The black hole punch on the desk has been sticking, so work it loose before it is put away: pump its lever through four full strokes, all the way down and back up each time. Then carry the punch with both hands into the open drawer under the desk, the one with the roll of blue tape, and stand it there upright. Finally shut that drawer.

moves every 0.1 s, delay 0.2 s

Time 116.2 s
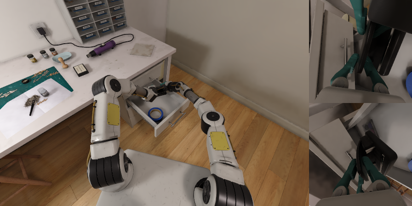C553 R514668420442555561519581445008e564619315 L499669416507555583518581445008e456585333

R500518500e500522500 L501517498e498521499
R500512500e499516500 L501511498e498515499
hold
R500499500501501500500
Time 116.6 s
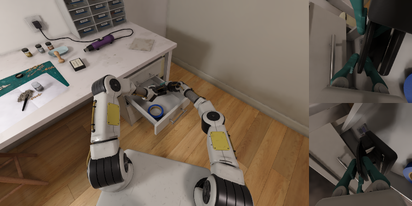C553 R514667420442555561519581445008e565618315 L499668416507555583518581445008e456584332

hold
hold
hold
R499502500 L500500498
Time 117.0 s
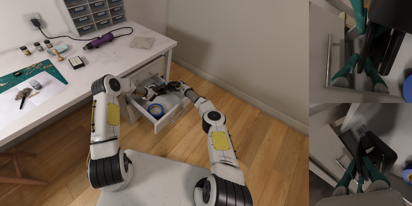C553 R514666420442555561519581445008e565618315 L499667416507555584519582445008e456584332

R499505500 L500503498
R500509500 L500508498
R500513500 L501512497
R500516499 L501515497
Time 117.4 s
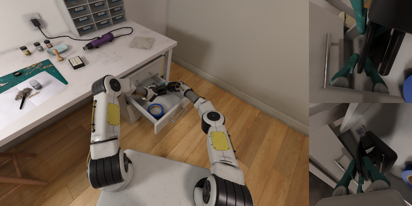C553 R514668420442554561519581445008e565619315 L499668416507555584518582445008e456584333

R500516498 L501515496
R500515496 L501513494
R501512494 L502511492
R502509492 L503508490
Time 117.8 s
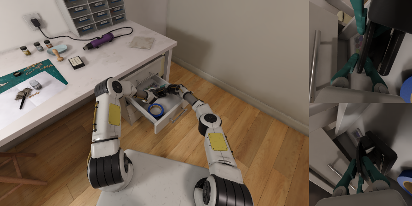C553 R514674419442554561519581445008e562623315 L499675415507554584518582445008e456589334

R502509491 L502509489
R501509491 L502509489
R501508492 L501509490e496507501
R500506493 L500507492
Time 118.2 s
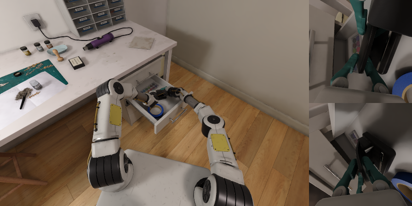C553 R515677417443553563518582446008e566624314 L501677413507553584517583447009e457591335

R499504495 L499506494
hold
hold
hold
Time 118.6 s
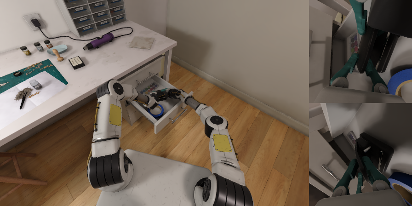C553 R516679416444553563518583447009e569625313 L501679411507553585517583447009e457592336

R498501498497499500540 L498503497497500498540
R498500498498499500540 L498502497497500498540
R498499498498499500540 L498502497498500498540
R498499498498499501540 L498501497498500498540
R499499499498500501540 L499500499499500498540
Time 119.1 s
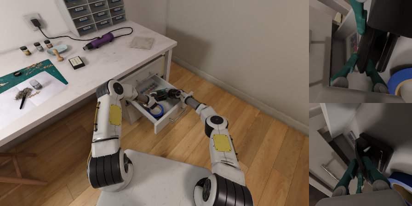C553 R516679415444554563519582447009e570624313 L501679411507553584517583446009e457592335

R499498498499500500522 L500498500499500499527
hold
hold
hold
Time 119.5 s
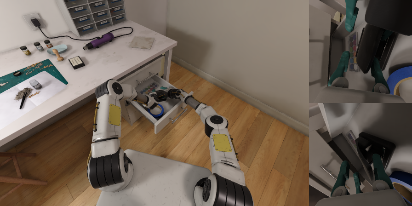C553 R516679415443554562519582445055e569624313 L501679410508555583518582445049e456592335

hold
hold
hold
hold
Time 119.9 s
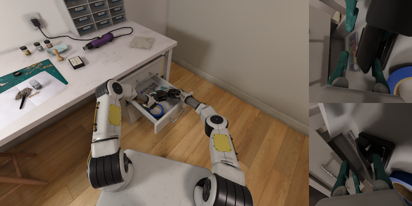C553 R516679415443555562519581445055e569624313 L501679410508555583518581445055e456592335

hold
R500499500
R499500500 L499499500
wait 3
R502496495 L502497494
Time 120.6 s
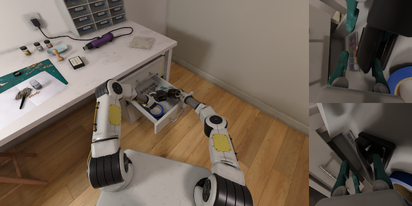C553 R515679415443555562519581445055e569624313 L501679410508555583518581445055e456592335

R504493489 L504494488
R506489481 L506490481
R507486476 L507487477
R508479474 L508479476e498482494
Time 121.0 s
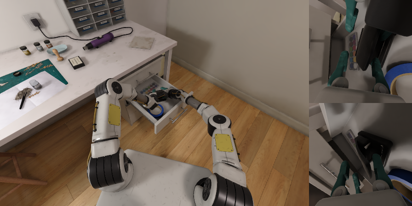C553 R516678413443555562519581445055e572622313 L502678407508555583518581445055e456590335

R508473476 L508473477
R506472481 L506473482
R504477486 L504478487
R502487493 L502487493
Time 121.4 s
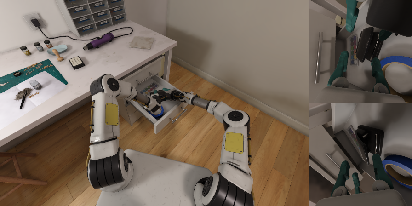C553 R520670403444554562519582445055e583609310 L505670398508555583518581445055e455583332

R501494497 L501494497
hold
hold
hold
R501498496498499499500 L502498492498498500460
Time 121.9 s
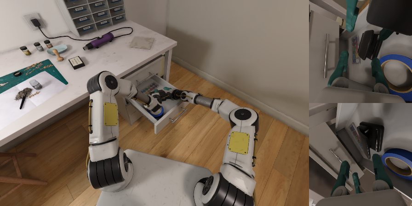C553 R520665401443555562519581445055e586602308 L506665396508555583518581445055e456577330

R503497493496498496500 L504498482496496501460
R506494487494496493500 L507498467492493502460e509489495
R508493482492495490500 L509498455488491502500e512487493
R510492479490494487500 L512498446485489503464e515485492
R510492478488493486500 L513497443484488504500e517486493
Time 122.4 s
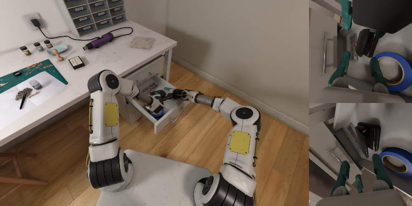C553 R521664398444560557524578442055e586598307 L507665389503559580520578441036e458575328

R511492477488493486500 L513498440483487504500e517490494
R511491477488493487500 L513498441483487503500e515494496
R512491477488493486500 L513498440483487503500e515497498
R511491478488493487500 L513499442484488503500e515501500
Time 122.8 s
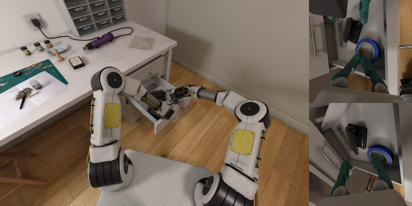C553 R526661390452577543542563435055e584587306 L512664367489574566527566430000e464569326

R509493481490494489500 L510507450486490503500e516508504
R507494485492496491500 L508516461489492502500e516515508
R504496491495497494500 L504528476493495502500e516522512
R502498496 L501535487e515526513
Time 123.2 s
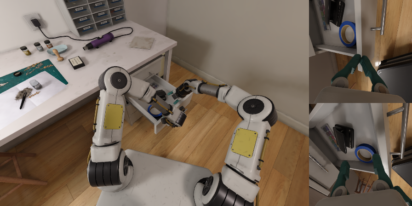C553 R530658382463589527557544431055e582580304 L517664345478586547537552423000e469569325

R500499499499499499500 L499531495499499500500
R500499499 L499521497
L499511499
hold
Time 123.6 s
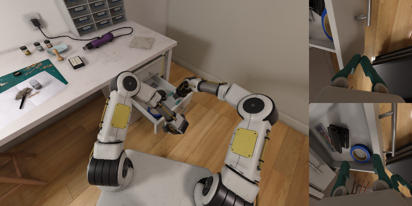C553 R531657379468592522561538431055e580578303 L518676339474588540540548422000e475577330

hold
hold
L498499501
L495499504
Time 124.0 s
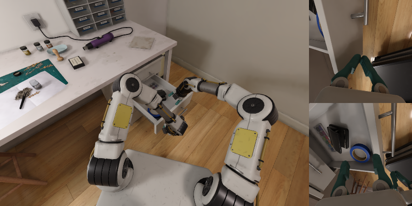C553 R531657379468592522561538431055e580578303 L518679339474588540540547422000e476579330

L492499508
L488499511
L484499516
L480499520
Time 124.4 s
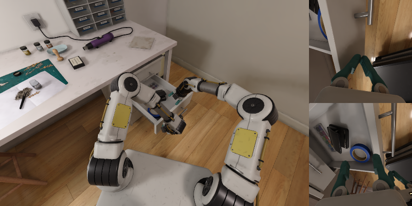C553 R531657379468592522561538431055e580578304 L516679341474588540540547422000e475579330

L475499525501499501500
L471499530502499502500
L468499532502499502500
L467499533502499502500
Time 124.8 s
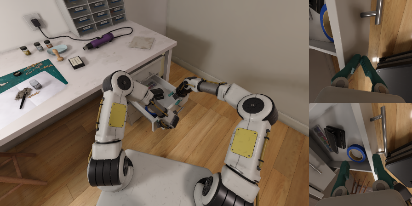C553 R531657379468592522561538431055e580578304 L508679349474588540540548422000e469577330

L466499534503498502500e479499499
L465498534503498502500
L466498534503498502500
L466498534503498502500
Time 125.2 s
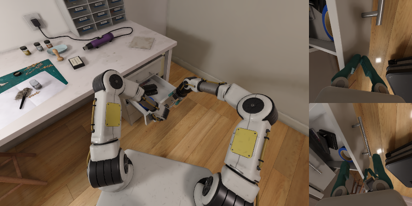C553 R531657379468592522561538431055e580578304 L495680362471586542541551424000e461575329

L466499534503499502500
L466499534503499502500
L466499534503498502500
L466498533e486507501
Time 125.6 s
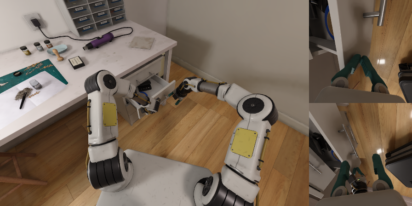C553 R531657379468592522561538431055e580578304 L482680375468584544541554426000e455575329

L466498534502498502500e485509501
L466498533503499502500
L468498532503499502500
L470498530503499501500
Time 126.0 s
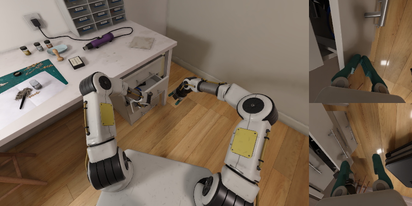C553 R531657379468592522561538431055e581578304 L469680389466582545541557429000e450577329

L475499525502499501500
L480499520
L486499514501499501500
L489498511
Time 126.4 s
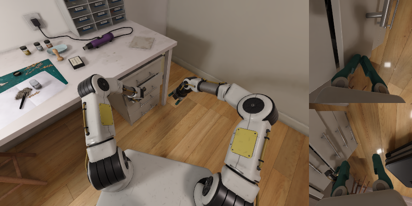C553 R531657379468592522561538431055e581578303 L458680400464580547541559431000e446581329

L494499507
L495499505
L496499504
L495499505
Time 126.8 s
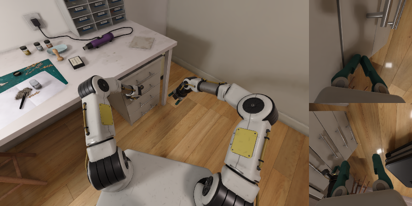C553 R531657379468592522561538431055e581578304 L454679404463580547541560431000e445583330

hold
hold
L501497498501500500540
L508494491501500500540
L520490479500501500540
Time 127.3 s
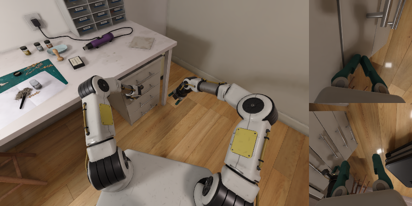C553 R531657379468592522561538431055e580578304 L454679404463580547541560431000e445583330

L529487471500501500540
L533486467500500500540e508483494
R500499499 L532487467500500500533
L527490472
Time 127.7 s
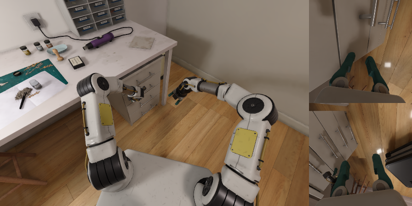C553 R531657379468592522561538431055e581578303 L460676397463580548541560431039e448578328

L520492479
L511495488
L505498495
hold
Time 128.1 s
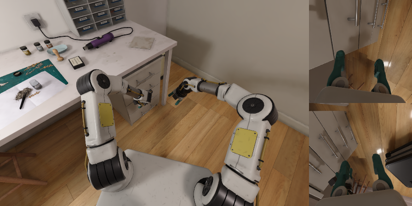C553 R531657379468592522561538431055e580578304 L471672386463580548541560432072e451572326

hold
hold
hold
hold
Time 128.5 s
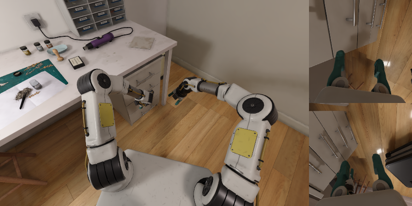C553 R531657379468592522561538431055e580578303 L472672385463580548541560431072e451572326

hold
hold
hold
hold
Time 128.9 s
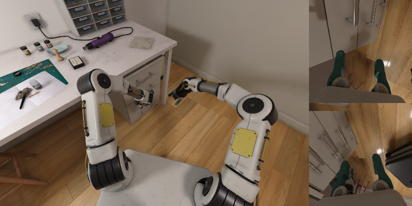C553 R531657379468592522561538431055e580578303 L472672385463580548541560431072e451572326

hold
hold
hold
hold
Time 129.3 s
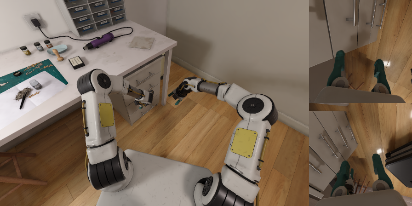C553 R531657379468592522561538431055e580578303 L472672385463580548541560431072e451572326

done
